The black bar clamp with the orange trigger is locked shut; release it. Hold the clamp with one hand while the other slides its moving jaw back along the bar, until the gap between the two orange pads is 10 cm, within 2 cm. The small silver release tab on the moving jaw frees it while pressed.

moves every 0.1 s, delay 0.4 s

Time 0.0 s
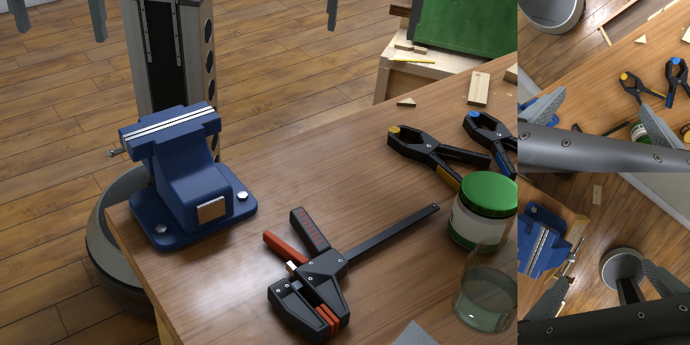C540 R430600443500600500403500523110e388507488 L543607460500600500597500477110e570503504

hold
R500502500 L500502500
R500506500e500507500 L500506500e500507500
R500513500e500513500 L500513500e500513501
R500519500e500519500 L500519500e500520500
R500524500e500522499 L500524500e500523498
R500525500e500524499 L499525500e500524498
R500524500e500523499 L499524500e500523499
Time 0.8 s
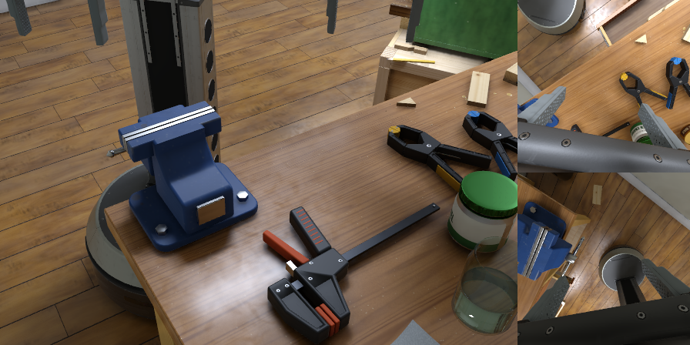C540 R430603443500600500403500523110e388510488 L543610460500600500597500477110e570505504

R500522500e500521500 L500522500e500522500
R499522501e500521500 L500521501e500522500
R499521501e499522500 L500521501e500522500
R499520500e499521500 L500521500e500521500
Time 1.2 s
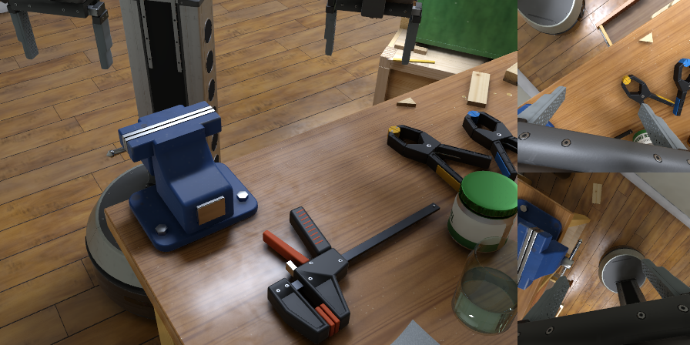C540 R430613443500600500403500523110e388519488 L543620460500600500597500477110e570515503

R500521500e500521500 L500521500e500521500
R500521500e500521500 L500520500e500520500
R500520500e500520500 L499519501e500520501
R500519500e500520500 L499519501e500520500
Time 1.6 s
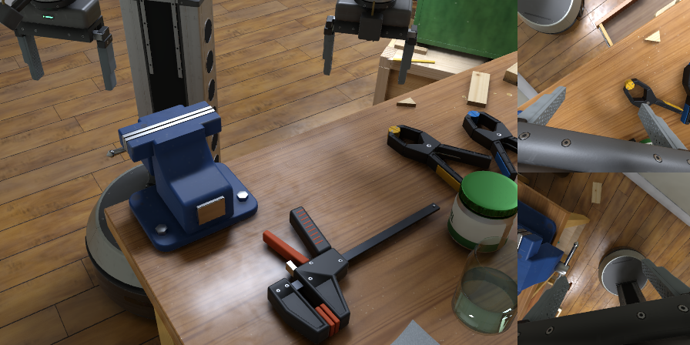C540 R430622443500600500403500523110e388528488 L543629460500600500597500477110e570524503

R500519500e500519500 L500519500e500520500
R500518500e500519500 L500519500e500519500
R500518500e500518501 L500518500e499518501
R500513501e500516502 L500513500e499516503
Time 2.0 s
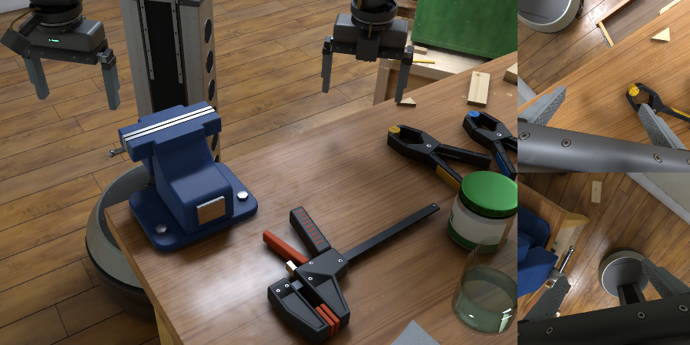C540 R430630443500600500403500523110e388537488 L543638460500600500597500477110e570532503

R499506501
hold
hold
hold
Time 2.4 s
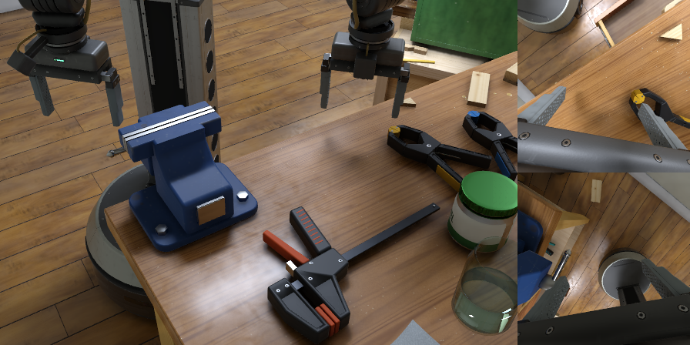C540 R430637443500600500403500523110e388544488 L543645460500600500597500477110e570540504

hold
L500501500
R500500500500500500460 L499501500500504500482
R501499499500500499460 L499500501500513500500
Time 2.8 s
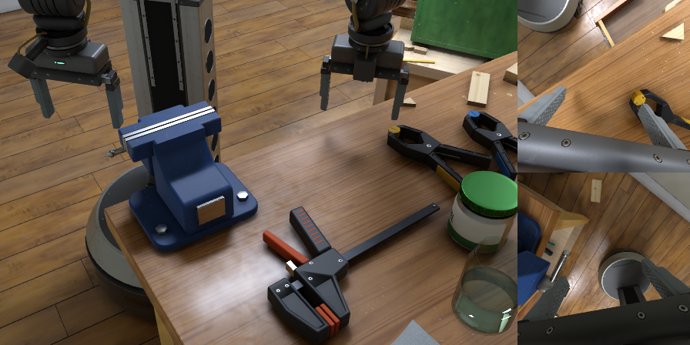C540 R430637443500600500403500523110e388545488 L543645460500600500597500477110e570540504

R502498497499500498460 L500500500500524500500
R503495495498501496470 L500500500500535500500
R504493493498501494500 L500500500500542500500
R506491491498501492500 L500499501500545500500
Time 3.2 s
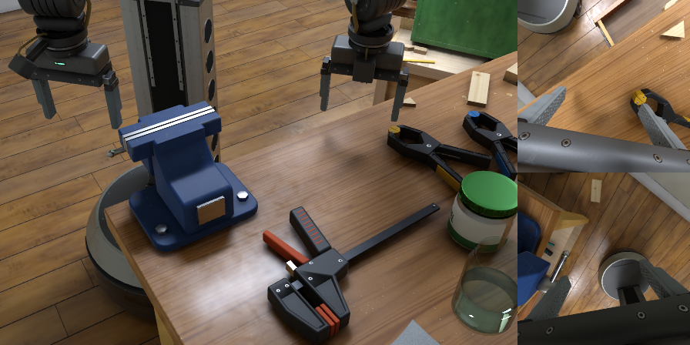C540 R430637443500600500403500523090e388545488 L543645460500600500595500470109e570540504

R507489489497501491500 L499499500500546500500
R508487487497502490500 L499500500500545500500
R509487487497502489500 L500500500500543500500
R510487486496502488500 L500500500500539500500
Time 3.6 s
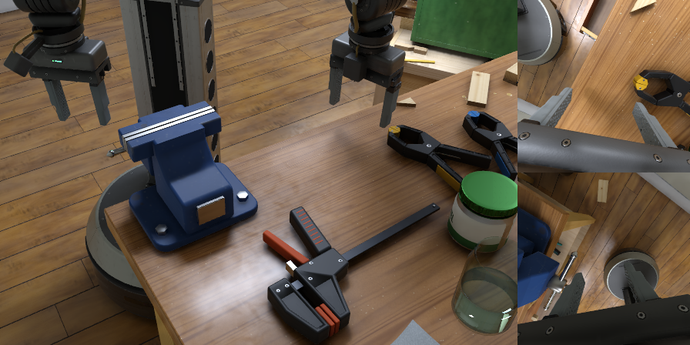C540 R432635440508600497403509524060e384544487 L543645460500600500564500423092e569539504

R509488486496502488500 L499500499499533499500e495494498
R509488486496502488500 L498499496498526497500
R509488486496502488500e484501499 L497497489497520495500
R509489487496502489500e487500500 L493495481496517494500
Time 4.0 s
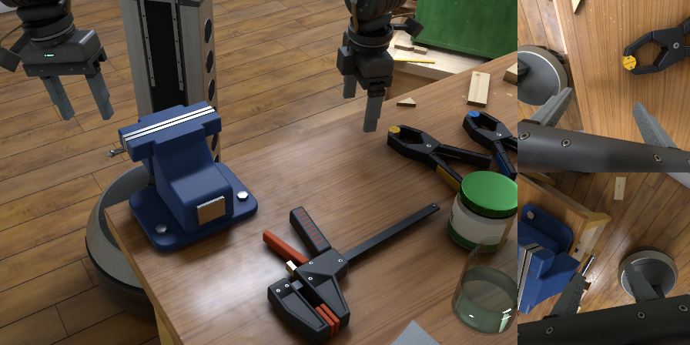C540 R436629435523597493406524525060e377544486 L543645460500600500508500400092e568538503

R509489487497501489500 L489494472495517494500
R509489486497501489500 L485493463495517494500
R508490485496502488500e486505498 L482492456496516494500
R508490486496502488500e487505498 L478492449496517494500
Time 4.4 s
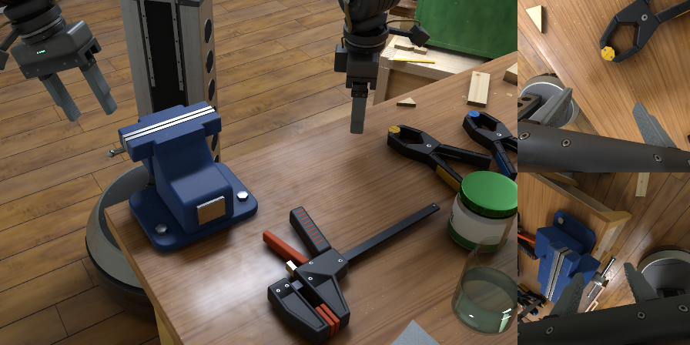C540 R440624429539591487413541526060e371545485 L542644456505600496476497403092e563535499

R508490487496502488500e487508497 L476492446496517494500e467501467
R509491487496502489500 L475493445495517494500e476511470
R509492487496502489500 L476494445495517494500e478515471
R509492486496502489500e491511497 L477496445496517495500e475516472
